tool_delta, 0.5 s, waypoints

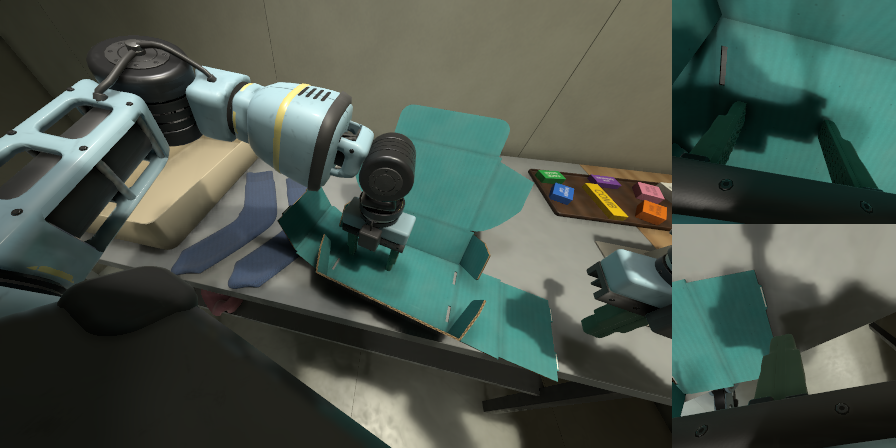R 364 325 109, 1 100 0, 89 -1 -46, 0. L 71 376 263, 0 100 1, 88 0 -47, 69. Base. Head 30 47. Camera 1191, 0 73 68, 100 0 0

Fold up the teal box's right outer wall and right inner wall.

R502504531499500500500 L499500513501499500501 B500500500
